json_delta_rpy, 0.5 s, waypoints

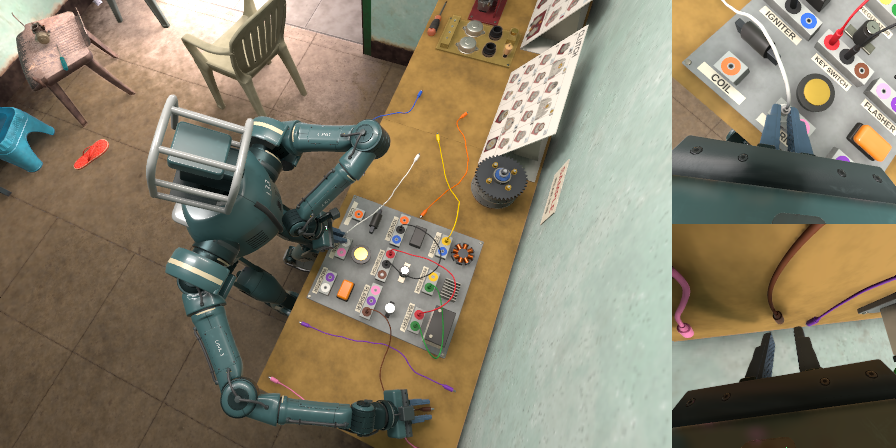R 714 -291 37, 72 37 -58, -45 89 0, 27. L 316 72 70, 49 28 -83, 49 -87 0, 10. Base. Camera 555 -267 1231, -22 30 -93, 91 39 -9

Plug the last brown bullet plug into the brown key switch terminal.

{"right": {"position": {"x": 0.5, "y": -1.7, "z": -1.8}, "rotation": {"roll": 0.6, "pitch": -0.4, "yaw": -0.6}}, "left": {"position": {"x": -0.1, "y": 0.0, "z": 0.0}, "grip": 0.00}, "base": {"forward": 0.0, "left": 0.1, "turn_left": 0.0}}
